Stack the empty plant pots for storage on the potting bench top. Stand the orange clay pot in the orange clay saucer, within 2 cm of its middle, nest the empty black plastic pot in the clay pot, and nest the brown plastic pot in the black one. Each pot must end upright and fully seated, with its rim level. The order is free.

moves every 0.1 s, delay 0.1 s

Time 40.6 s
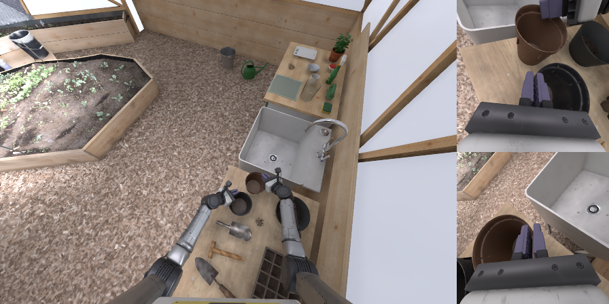C564 R552721320461557572591514539007e558659214 L511719295574556536552486416004e443659212 E501564

hold
R500500500
hold
R500498500 L500498500
R500490500 L501489500
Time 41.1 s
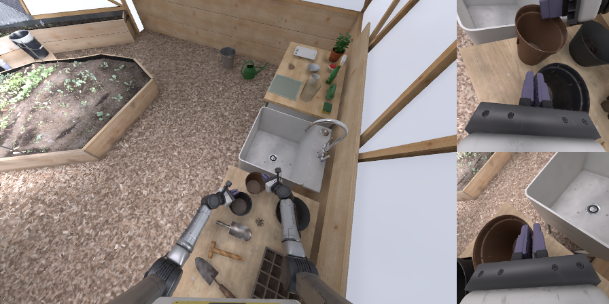C564 R552720320461557572591513539007e558659214 L511719295574556537552486416004e443659211 E501564

R500480500500501501500 L501478501
R500471500 L500466501
R500463500 L499456501500499500500e496500488
R500457499500499500500 L496452505499498500500
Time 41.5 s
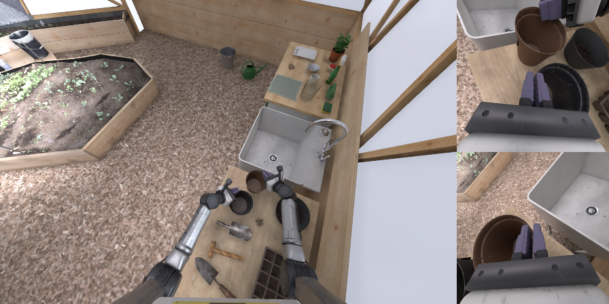C564 R552708320461557572591514538007e556659209 L511705295574557537553486416004e442659207 E501564

R499455497500497500500e503500489 L491451511500496500500
R498454496500495501500 L481458519500493500500
R497455492500493501500 L472466527500490499500
R495454489501491500500 L466473534500488499500
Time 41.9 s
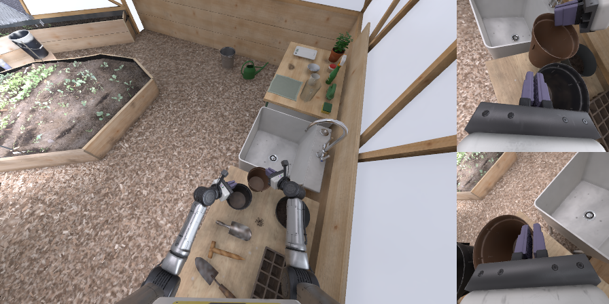C564 R551689317456557569588514545007e557659205 L503687303569557544561486422004e442659206 E501564

R494455487501489500500 L464479535500487500500
R494457485500487501500 L464481535500487500500
R494458485500487501500 L463481536500487500500e497500518
R494461485500487501500 L465482534500488500500e496499519
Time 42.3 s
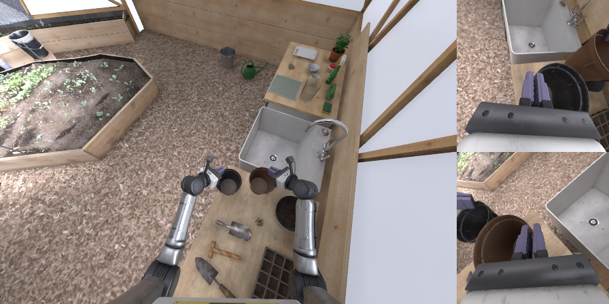C564 R549670311445557560579514559007e564659203 L487678318560557556575486435004e442659213 E501564

R494466487501488501500 L468485529500489500500e498499517
R496473490501491500500 L477488522500491500500e500499513
R497481492500494500500 L484492515500494500500e501499509
R498490496500496501500 L492495508e501499505
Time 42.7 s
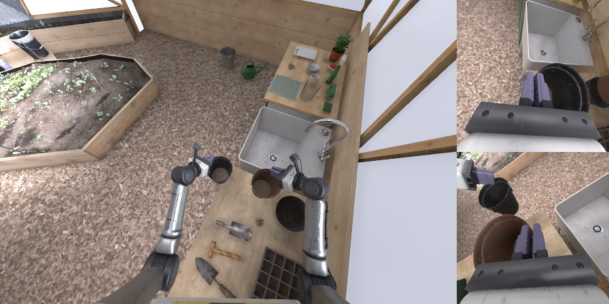C564 R547658306437557553571514570007e570658205 L476673329552557564583486445004e441659219 E501564

L497499502500499500500e500499501
L500500500
hold
L500500500500500499500
hold
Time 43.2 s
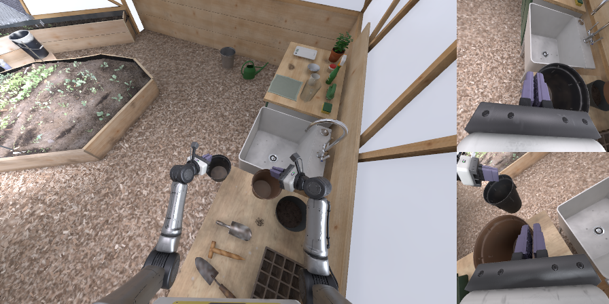C564 R546657305436557552569514571007e570658205 L475673329551557564583486446004e441659219 E501564

B500500501
B499500504
B498501509
B498501514
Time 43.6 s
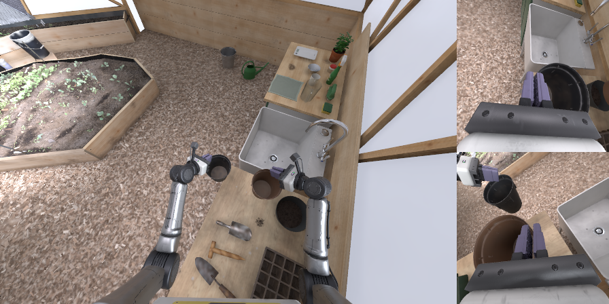C564 R547657305436557552569514571007e570658205 L475673329551557564583486446004e441659219 E501564

B498501519
B497502524
B495502529
B494503533
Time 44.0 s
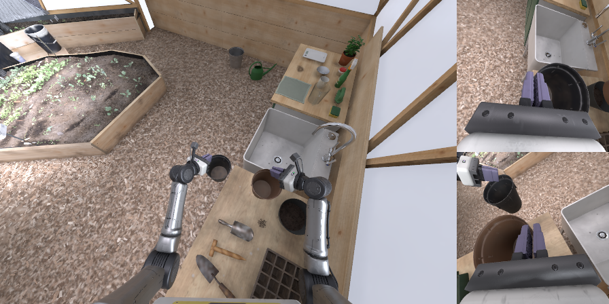C564 R546657306436557552569514571007e570658205 L475673329551557564583486446004e441659218 E501564

B494504537
B493504541
B492505546
B491506550
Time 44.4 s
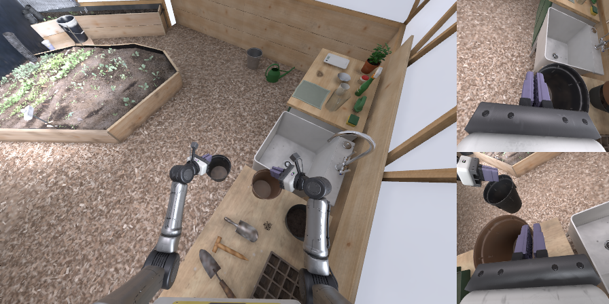C564 R546657306436557552569514571007e570658206 L475673329551557564583486446004e440659218 E501564

B490507554
B489508558
B488510561
B487512564
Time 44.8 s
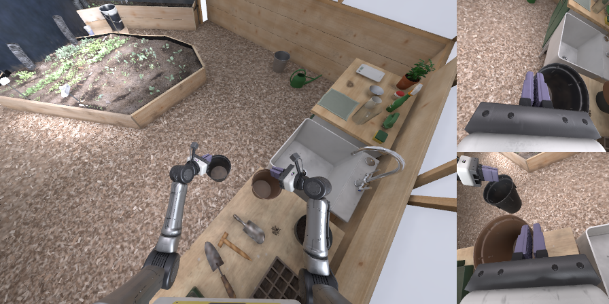C564 R546657306436557552569514571007e569658206 L475673329551557564583486446004e440659217 E501564

B486514567
B486516571
B486518574
B486519576
